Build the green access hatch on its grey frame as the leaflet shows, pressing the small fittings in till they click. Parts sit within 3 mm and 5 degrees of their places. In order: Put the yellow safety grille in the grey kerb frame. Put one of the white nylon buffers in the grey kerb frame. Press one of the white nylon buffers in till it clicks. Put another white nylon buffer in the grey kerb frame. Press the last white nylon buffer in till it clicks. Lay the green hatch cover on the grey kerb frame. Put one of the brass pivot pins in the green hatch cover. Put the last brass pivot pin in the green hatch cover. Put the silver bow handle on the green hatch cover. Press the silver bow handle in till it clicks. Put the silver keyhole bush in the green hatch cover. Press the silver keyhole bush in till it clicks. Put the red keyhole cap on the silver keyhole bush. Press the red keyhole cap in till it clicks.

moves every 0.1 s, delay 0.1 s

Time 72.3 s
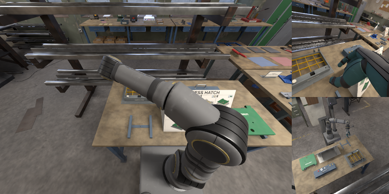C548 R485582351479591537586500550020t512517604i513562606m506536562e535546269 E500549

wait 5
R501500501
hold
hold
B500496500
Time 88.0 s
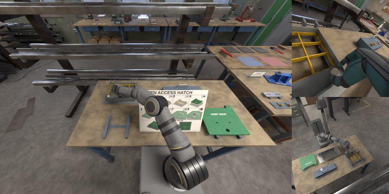C548 R471654391489597523586498550017t513519604i513559606m506537557e513589317 E500549

R501495500m500499503
R500491499500500501500m500499503
R499489499499500503500
R496490498497500506500m500500501
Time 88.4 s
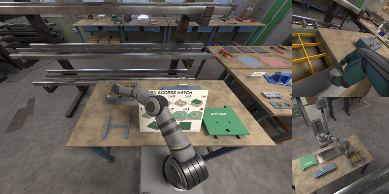C548 R471653391488597523586498550017t513519604i513560606m505536561e513588316 E500549

R494492497495500509500
R492495495494500511500
R492498495493500511500
R494501496495500509500
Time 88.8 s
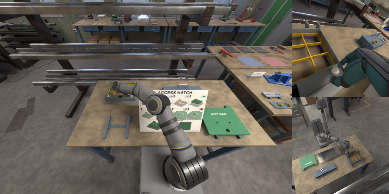C548 R468651390479596518586510550017t513519604i513560606m505536562e515586317 E500549

R497504498497500506500
R499506499
R500507500
R501509500
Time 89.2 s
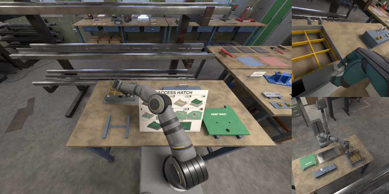C548 R467652389473595515585517549017t513519604i513560606m505536562e517586317 E500549

R500511500
R499512499i500501500
R499510499
R498505499
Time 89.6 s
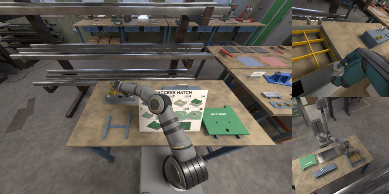C548 R467652390473595516585516549015t513519604i513557605m505536562e517587318 E500549

R498499499i499504501
R499495500499499499500i499505501
R502493501501499496500i499504501
R507493504504500492500i499503501
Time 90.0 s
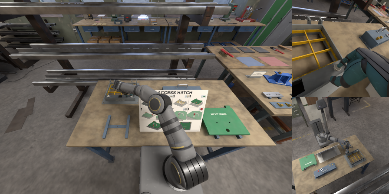C548 R467652389474595515585516550017t513519604i513560605m505536562e517586317 E500549

R511495506507500489500i500499500
R511500506507500489500
R508504504505500492500
R504508502
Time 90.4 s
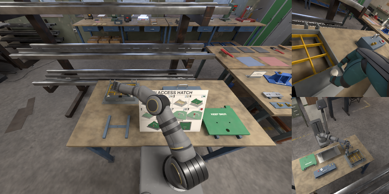C548 R470651391484597521586503551017t513519604i513561605m505536562e515586317 E500549

R502509501i500499500
R501510500
R501508500
R501506500
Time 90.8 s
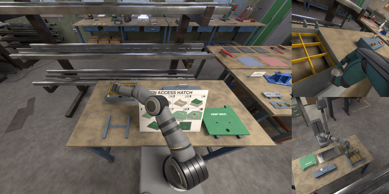C548 R471654391487597522586500551017t513519604i513560605m505536562e514588317 E500549

R501503500
hold
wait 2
Rt500504500i500495500
hold
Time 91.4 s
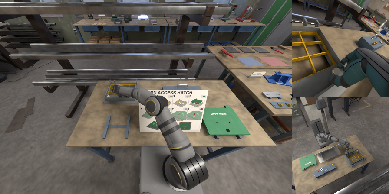C548 R471655391487597522586500551016t513519604i513560605m505536562e514589317 E500549

Ri500494500
R501500500t499504500i500494500
Ri500494500
Rt499503500
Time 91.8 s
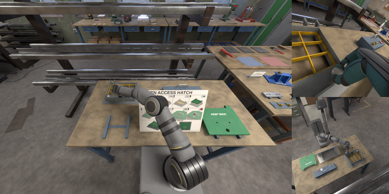C548 R471655391487597522586500551009t513524604i513555606m505536562e514589317 E500549

R501500500500500500500t500502499i500495498
Rt501508498i502490497m500500498
Rt502513496i503485494m500500497
Rt501509498i502489497
Rt501505499i501493498m500500497
R500498500i500494498m500500497
hold
R501497500m500500497
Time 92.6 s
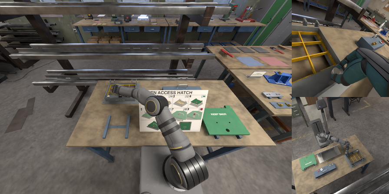C548 R471655391487597522586500551008t513524604i513553606m506537558e514589317 E500549

R501496500i501492498
Rt501507498i501490497m500500497
Rt501509498i502489497
Rt502511497i502488496m500501498
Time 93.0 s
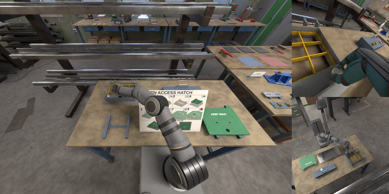C548 R471655391487597522586500551008t513524604i513553605m506537555e514588317 E500549

Rt502512496i502486495
Rt502513496i502485495m500501499
Rt502510497i502489496
R501498499t501503499i501496499
R501499499t500499500i500501500m500499501
Rt500498500i500501500
R501500500t500498500i500502500
Rt500497500i500502500
R501501500t500494500i500506499m500500501
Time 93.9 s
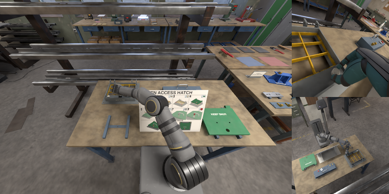C548 R471655391487597523586500551010t512523604i513555606m506537554e514588317 E500549

Rt500496501i500505500m500500504
Rm500500505
Rt500498500m500500505
Rm500500505
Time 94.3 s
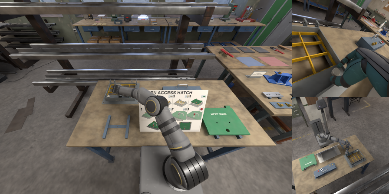C548 R471655391487597522586500551017t513519605i513560605m506537557e514589317 E500549

R501496499
R502491498t500498500
R503483496
R504477495
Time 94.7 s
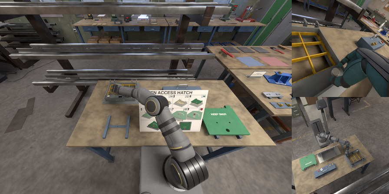C548 R471654391487597522586500551018t513518604i513561606m506536562e514588317 E500549

R503474490501503502500
R500476483502508507500t500501500
R498481474504512511500
R496487469505515514500
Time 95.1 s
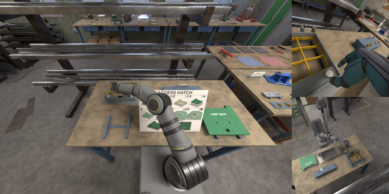C548 R471646388485596524588502548019t513517604i513561606m506537562e516582315 E500549

R496492466505517515500
R495495466505518515500
R495496465505518516500
R494496465505518516500
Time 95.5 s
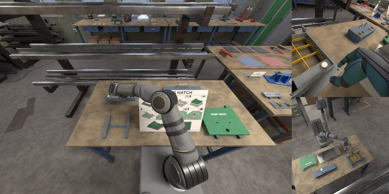C548 R469643378475591534594514532018t513518604i513561606m506537562e520574311 E500549

R494497465505518516500
R494498465505518516500
R494498466505518516500
R494499466505518516500
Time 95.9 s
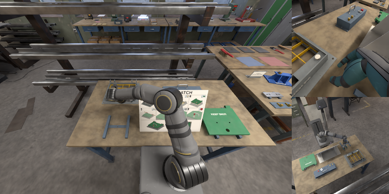C548 R466642367467583545594530514018t513518604i513561606m506537562e522567307 E500549

R494499466506518516500
R494499465505518515500
R494499465505518515500
R493500465505518516500
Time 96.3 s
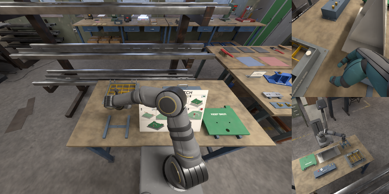C548 R464641356463573558588547498018t513518604i513561606m506537562e523562302 E500549

R493500466506518516500
R493500466506517516500
R493500466505517516500
R493500466505518516500
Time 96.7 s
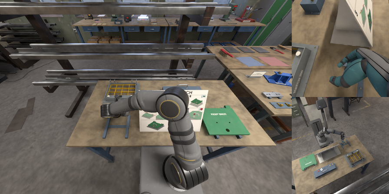C548 R461641344464561570576563484018t513518604i513561606m506537562e522558297 E500549

R492500466505518516500
R493500466505518516500
R493500466506518516500
R492500466506518516500
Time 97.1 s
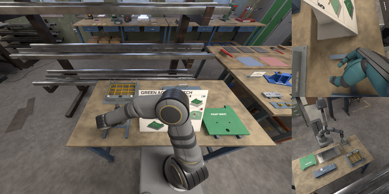C548 R458641333469550581559576475018t513518604i513561606m506537562e520556292 E500549

R492500466505518516500
R492500466505518516500
R492500466505517516500
R492500467506517516500
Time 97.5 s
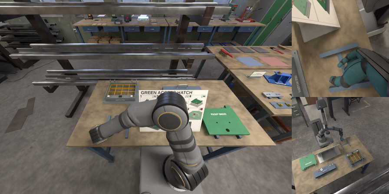C548 R456640322479540589539587470018t513518604i513561606m506537562e517555287 E500549

R492500467506518516500
R492500467506518516500
R492500469505517515500
R494500474504514513500
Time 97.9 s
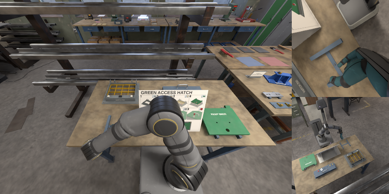C548 R453640311491530595516594471018t513518604i513561606m506537562e513556284 E500549

R496500482503510509500
hold
hold
hold
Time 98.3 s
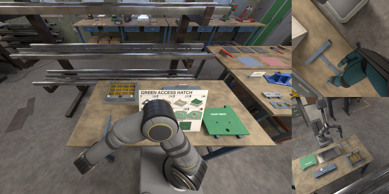C548 R452640304500526597501597474018t513518604i513561606m506537562e509557282 E500549

R501500500500500501500
hold
hold
hold
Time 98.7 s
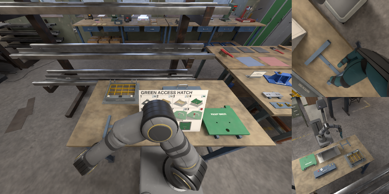C548 R451640304500525597500597475018t513518604i513561606m506537562e509557282 E500549

hold
hold
R501499501
R501499502
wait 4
Rt500499500i500501500m499500501
Rt500493501i500508501m499501510
Rt500483501i500519500m498508527
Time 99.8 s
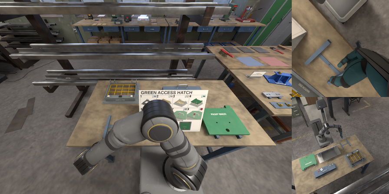C548 R451640304500525597500597475018t513518604i513561606m506537562e509557282 E500549

Rt500475500i504524499m498532540
Rt500477498m498550533
Ri504512498m500540518
Rm501528503
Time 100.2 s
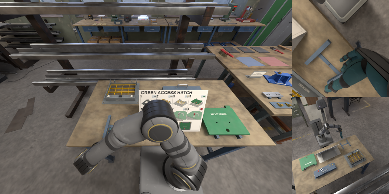C548 R451640304500525597500597475064t513496605i515584605m503561602e509557282 E500549

Ri501503499m501512499
Rm500507500
Rm500503500 B500499500
B499494500
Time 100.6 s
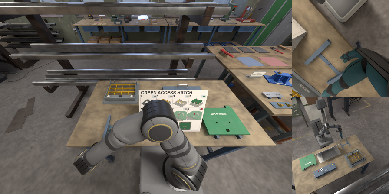C548 R451640304500525597500597475081t513490603i517589604m504589605e509557282 E500549

B498484500
R503499500 B496473500
B495462500
B493453501
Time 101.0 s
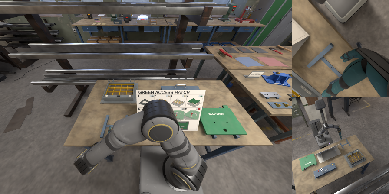C548 R452640304501525597500597475081t513490603i517589604m504590605e511556281 E500549

B492446501
B491440501
B491436500
B491434500
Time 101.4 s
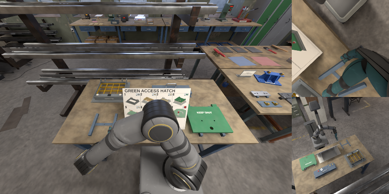C548 R452640304501525597500597475081t513490603i517589604m504590605e510556282 E500549

B491435501
B491438501
B491443501
B493449501
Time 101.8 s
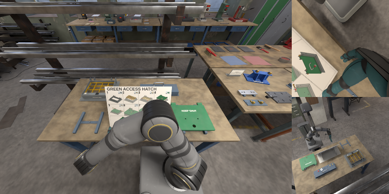C548 R451640304500525597500597475081t513490603i517589604m504590605e509557282 E500549

B494458500
B495468500
B497479500
B499490500
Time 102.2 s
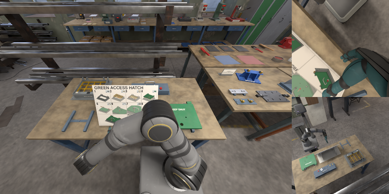C548 R451640304500525597500597475081t513490603i517589604m504590605e509557282 E500549

B500494500
B500489500
B500480500
B500471500
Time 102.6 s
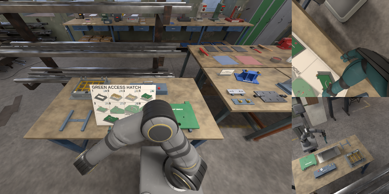C548 R452641304501525597500597475081t513490603i517589604m504590605e511557282 E500549

B500462500
B500454500
B500448500
B500442500
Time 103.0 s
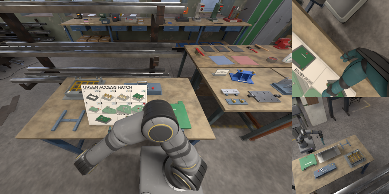C548 R452640304501525597500597475081t513490603i517589604m504590605e510556282 E500549

B500437500
B500433500
B500431499
B500430499
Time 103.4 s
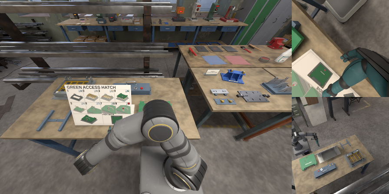C548 R452640304501525597500597475081t513490603i517589604m504590605e510557282 E500549

B500431500
B500432500
B500435500
B500439500
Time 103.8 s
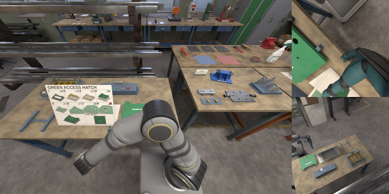C548 R451640304500525597500597475081t513490603i517589604m504590605e509557282 E500549

B500445500
B500451500
B500459500
B500467500
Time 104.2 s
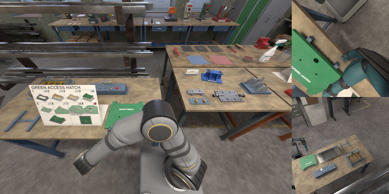C548 R451640304500525597500597475081t513490603i517589604m504590605e509557282 E500549

B500475500
B500484500
hold
hold
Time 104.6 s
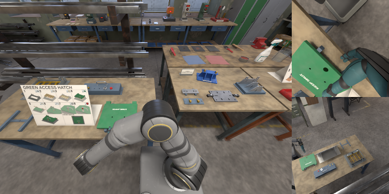C548 R451640304500525597500597475081t513490603i517589604m504590605e509557282 E500549

hold
hold
hold
hold
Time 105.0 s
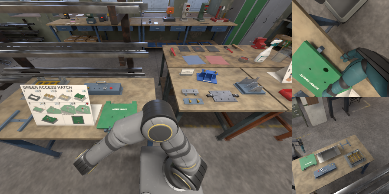C548 R451640304500525597500597475081t513490603i517589604m504590605e509557282 E500549

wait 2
R503499500t500506501i500495501m500498500
R504499500t500509501i500491501m500492500
R505499500m500488500
R505499500t500506500i500494500m500489500
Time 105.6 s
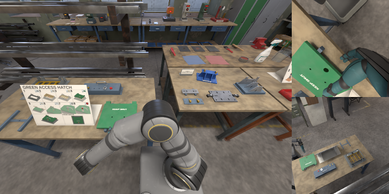C548 R452640304500525597500597475079t513494604i517585605m504587605e510556282 E500549

R504499500t500505500i500495500m500495500
Rt500506501i500495501
R502499501t500518500i500488501m500495500
Rt500501500i501500500m500499500
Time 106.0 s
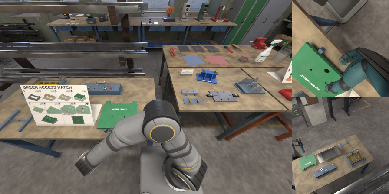C548 R453640303500525597500597475063t513502604i517577605m504578605e510556281 E500549

hold
Ri500506499
R501501501t500495500
R501508506
